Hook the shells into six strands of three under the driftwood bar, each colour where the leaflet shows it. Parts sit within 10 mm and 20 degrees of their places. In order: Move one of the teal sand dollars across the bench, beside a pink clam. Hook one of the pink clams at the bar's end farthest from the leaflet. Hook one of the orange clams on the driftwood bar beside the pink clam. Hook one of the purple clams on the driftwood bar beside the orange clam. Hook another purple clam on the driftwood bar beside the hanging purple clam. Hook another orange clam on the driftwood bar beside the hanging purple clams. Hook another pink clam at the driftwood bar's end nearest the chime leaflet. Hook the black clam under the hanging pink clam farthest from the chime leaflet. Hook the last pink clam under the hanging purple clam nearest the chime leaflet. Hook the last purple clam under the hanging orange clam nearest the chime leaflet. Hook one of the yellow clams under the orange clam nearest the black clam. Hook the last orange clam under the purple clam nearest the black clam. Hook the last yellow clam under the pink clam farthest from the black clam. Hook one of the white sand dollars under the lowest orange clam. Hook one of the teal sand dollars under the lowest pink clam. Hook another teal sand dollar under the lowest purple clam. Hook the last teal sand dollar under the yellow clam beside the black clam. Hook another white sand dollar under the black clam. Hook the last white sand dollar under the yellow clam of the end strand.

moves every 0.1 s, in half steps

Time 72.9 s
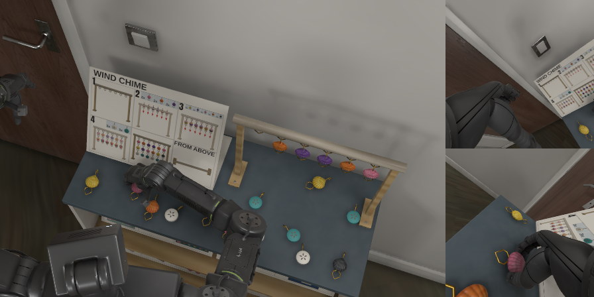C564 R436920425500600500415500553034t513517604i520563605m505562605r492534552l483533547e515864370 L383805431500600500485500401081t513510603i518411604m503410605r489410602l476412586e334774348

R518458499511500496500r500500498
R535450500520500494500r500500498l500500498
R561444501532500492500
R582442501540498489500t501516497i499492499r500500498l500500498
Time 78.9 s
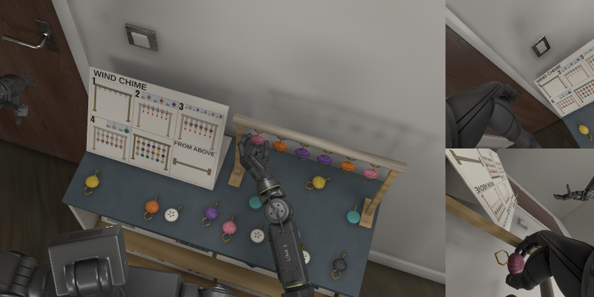C564 R524858433523499597407471522038t512514605i520564605m505564605r491536547l482535542e548876313 L383805430500600500485500401081t513510603i518411604m503410605r489410602l476412586e334774348

R495498482t500497500i500503500m500503500
R491498466497500501500r500500501l500500501
R497504448489500504500r500499503l500499503
R507514435479500508500l501498505
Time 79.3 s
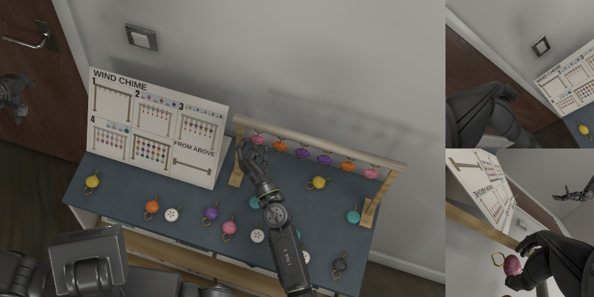C564 R523858429523501597407471522043t512511605i520567605m505567605r491536548l481535544e551873309 L383805430500600500485500401081t513510603i518411604m503410605r489410602l476412586e334774348

R526528426469502510500r500498505l500499503
R544538421461504514500r500500504l501498503
R558546418456504516500l501499503
R563548421456504516500r500500503
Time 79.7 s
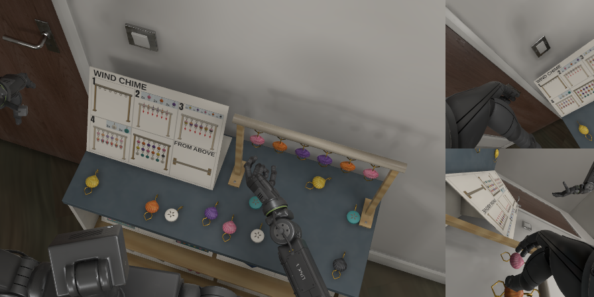C564 R529865416524522595409470530044t512511605i520567605m505567605r491535553l482533548e563856297 L383805430500600500485500401081t513510603i518411604m503410605r489410602l476412586e334774349

R567548422454504515500
R571546424454504515500t500501500l500500501
R574546426453504517500
R578544427453506517500r500500501e505432454
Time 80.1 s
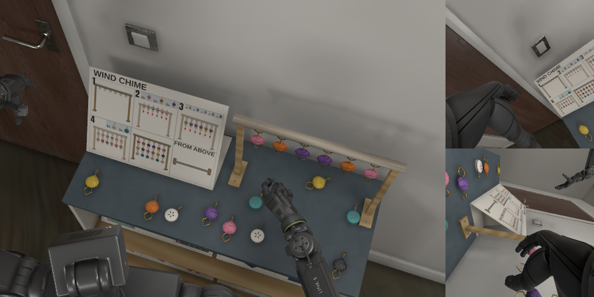C564 R541874403522547585413471539043t512511605i520567605m505567605r491534555l482533550e566842287 L383805430500600500485500401081t513510603i518411604m503410605r489410602l476412586e334774349

R580544428453506517500e498452460
R582544429454506515500e490478463
R586544429452506514500e485500465
R589544428452506514500e482518472
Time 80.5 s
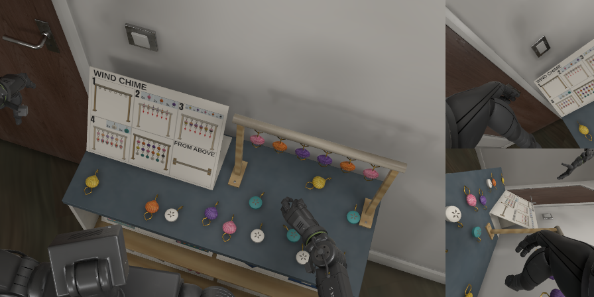C564 R553882392519569570416475548043t512512605i520567605m505567605r491534556l482533550e564838280 L383805430500600500485500401081t513510603i518411604m503410605r489410602l476412586e334774349

R589546428452506516500e481532483
R589546428452506516500e484538493
R585550430452506516500e490536507
R585552430452506516500e503518519
